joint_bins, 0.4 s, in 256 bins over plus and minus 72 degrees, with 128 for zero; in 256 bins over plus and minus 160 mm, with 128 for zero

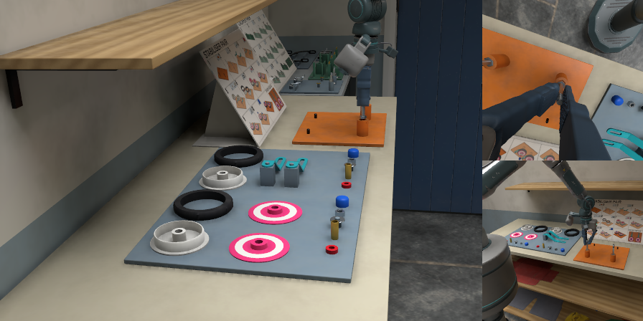R joints 63 53 92 2 34 -45, 305 -532 107, 2 1 -100, 34 94 1, 8. Torso joints 320. Base. Camera 818 1022 536, -10 -93 -34, -99 13 -5

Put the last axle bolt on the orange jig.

128 128 128 128 128 128 1 128 128 128 128
